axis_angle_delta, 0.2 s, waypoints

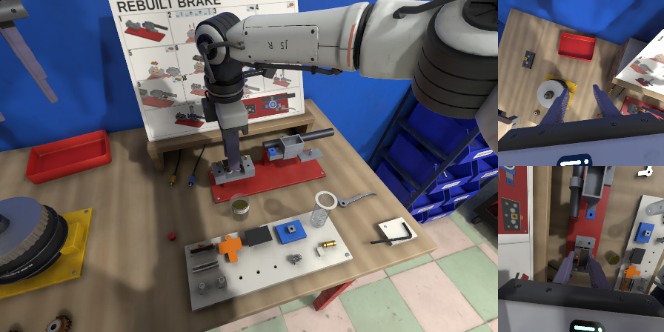R 528 41 89, 0 -1 -100, -96 -29 0, 34. L 455 341 286, 18 18 -97, 70 -71 0, 60. Base. Head 0 48. Camera 149 0 481, 67 0 -74, 0 -100 0

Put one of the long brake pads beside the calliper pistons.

right position: 0.0 0.0 -0.5; rotation: -0.98 -0.21 0.00 3.6; gripper: 0.0
base: 0.0 0.0 0.0
head: -0.1 0.0
